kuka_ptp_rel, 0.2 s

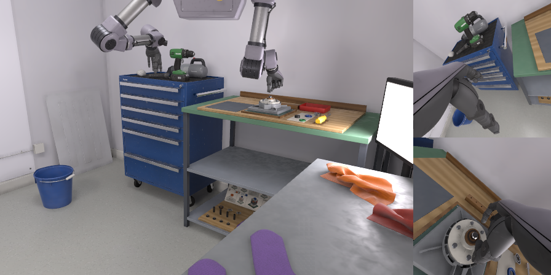R joints -10 -6 108 -18 -64 19, 422 -274 967, 0 0 -100, 94 -33 0, 26, tips 15 18 109, 23 75 109, 5 44 74, -11 40 66, -27 37 60. L joints -36 40 139 7 -67 43, 320 360 1078, 0 0 -100, -99 -17 0, 96, tips 15 12 123, 26 -105 124, 5 -106 125, -16 -106 122, -40 -102 103. Torso joints 653. Base. Camera -1439 -279 1243, 94 19 -29, 20 -98 1

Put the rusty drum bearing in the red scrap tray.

R: PTP_REL {A1 -0.48, A2 0.56, A3 -4.37, A4 -0.32, A5 4.57, A6 1.83}
R: GRIP(26.1)
